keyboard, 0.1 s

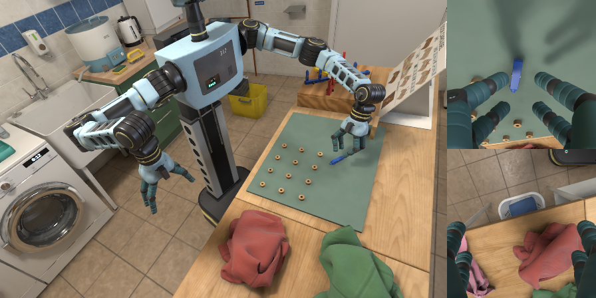R -256 518 418, 0 100 0, 72 0 69, 112, tips 19 -66 131, 19 66 131, -19 66 131, -19 -66 131. L 319 709 658, -28 95 -16, 55 2 -83, 25, tips 19 21 131, 19 -21 131, -19 -21 131, -19 20 131. Base. Camera 776, -13 68 72, 98 19 0

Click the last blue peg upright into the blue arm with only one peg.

L> d1 f1 w1 k2 e1 j3 x1 thumb 0 -1 1 index 0 1 0 middle 0 2 0 ring 0 -2 0
